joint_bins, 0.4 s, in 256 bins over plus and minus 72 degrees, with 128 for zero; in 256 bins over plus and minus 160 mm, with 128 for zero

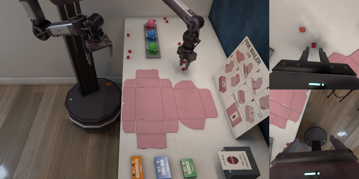R joints 2 -2 -36 110 -1 -113 37, 375 1 985, 0 0 -100, 0 -100 0, 110. L joints 54 39 -62 29 -67 -15 -15, 534 465 840, 0 0 -100, 100 10 0, 34. Torso joints 870. Base. Camera 1199 -263 1698, -57 33 -75, 50 86 -1

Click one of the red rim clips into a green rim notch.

128 128 128 128 128 128 128 255 127 130 129 132 128 127 130 79 128 128 128 128
